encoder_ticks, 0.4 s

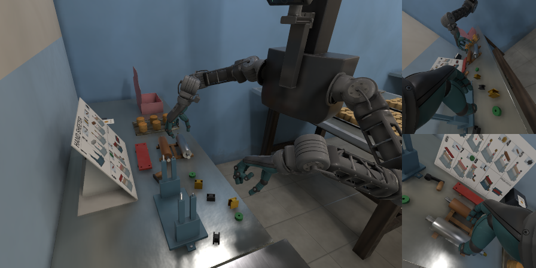R joints 45 63 -46 124 54 -95 68, 465 -277 103, -24 8 -97, 91 -32 -25, 60, tips 15 9 124, 24 84 126, 6 85 125, -10 40 67. L joints 33 49 -26 111 88 -70 -57, 519 180 135, 33 -15 -93, -2 99 -16, 34, tips 15 -22 124, 24 -71 125, 7 -72 125, -10 -40 66. Torso joints 330. Base. Camera 949 498 588, -54 -69 -48, -80 61 3
2558,2760,1530,3456,2664,971,2818,60,15,9,124,24,84,126,6,85,125,-10,40,67,2421,2604,1751,3309,3045,1247,1394,34,15,-22,124,24,-71,125,7,-72,125,-10,-40,66,330,0,0,2048

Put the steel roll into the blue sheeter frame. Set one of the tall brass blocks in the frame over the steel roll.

2558,2760,1530,3456,2664,971,2818,61,15,9,124,24,85,126,6,84,125,-10,40,67,2463,2546,1667,3265,3011,1200,1232,34,15,-23,124,24,-72,125,7,-72,125,-10,-40,66,330,0,0,2048
